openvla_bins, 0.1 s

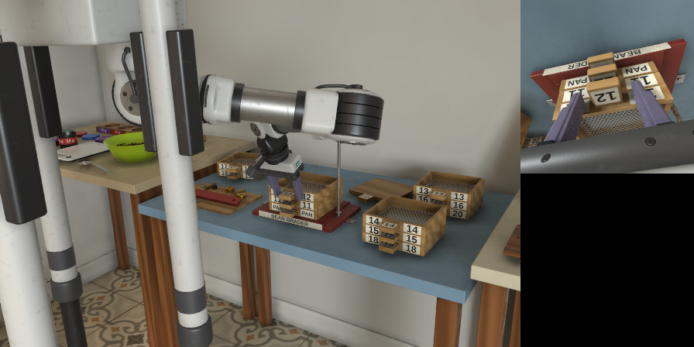R 74 52 1313, 27 78 57, -81 -13 56, 60. Base. Camera 535, -4 -95 -30

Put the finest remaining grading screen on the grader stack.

129 122 125 128 128 128 140 128 128 128
